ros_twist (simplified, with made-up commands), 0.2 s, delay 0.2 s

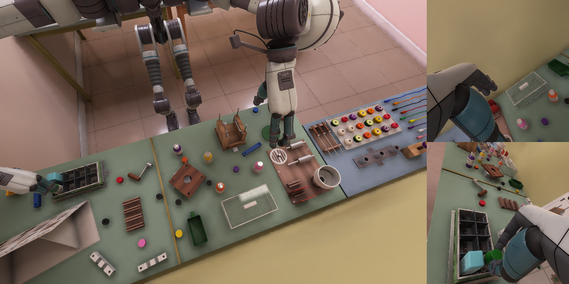R 659 -515 83, 1 -2 -100, 49 87 -1, 9, tips 22 38 153, 23 79 155, 9 56 79. L 724 238 300, 0 0 -100, -100 0 0, 119, tips 22 14 152, 30 -130 154, 6 -130 154. Base. Camera 957 14 767, -41 12 -91, 27 96 0

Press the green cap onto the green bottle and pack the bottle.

right_twist: {linear: {x: 0.000, y: 0.000, z: 0.000}, angular: {x: 0.00, y: 0.00, z: 0.00}}
right_gripper: {position: 0.012}
right_thumb: {thumb_x: 0.002, thumb_y: -0.007, thumb_z: 0.002}
right_index: {index_x: 0.000, index_y: 0.005, index_z: 0.002}
right_middle: {middle_x: 0.000, middle_y: 0.000, middle_z: 0.000}
left_twist: {linear: {x: 0.000, y: 0.000, z: 0.000}, angular: {x: 0.00, y: 0.00, z: 0.00}}
left_gripper: {position: 0.119}
left_thumb: {thumb_x: 0.000, thumb_y: 0.000, thumb_z: 0.000}
left_index: {index_x: 0.000, index_y: 0.000, index_z: 0.000}
left_middle: {middle_x: 0.000, middle_y: 0.000, middle_z: 0.000}
cmd_vel: {linear: {x: 0.000, y: 0.000}, angular: {z: 0.00}}
